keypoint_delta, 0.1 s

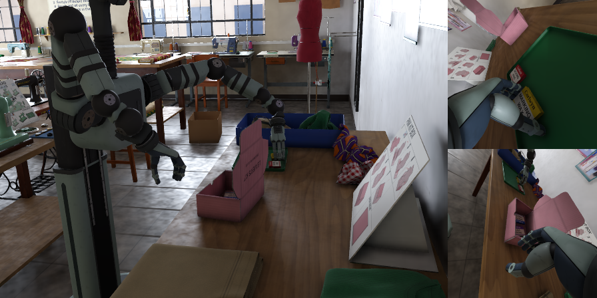R -175 433 1154, 0 100 -1, 83 1 55, 40, tips 13 13 105, 18 65 105, 3 65 105, -11 66 102. L 187 562 1709, 1 100 -1, 1 1 100, 75, tips 12 5 105, 18 -83 105, 3 -83 105, -10 -84 103. Base. Camera 577, -1 29 96, 100 4 0

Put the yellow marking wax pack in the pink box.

R500500500495500497503500502i500500500m500500500r500500500 L499501500501500500501500500t500500500i500500500m500500500r500500500 B500500500
